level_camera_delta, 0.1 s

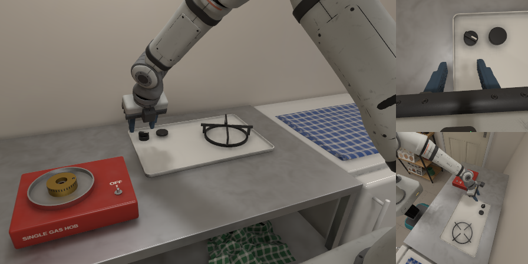R -153 376 740, -22 87 43, 90 1 44, 49. Camera 464, 1 47 88, 100 -3 0

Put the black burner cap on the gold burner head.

R525510548501492500500
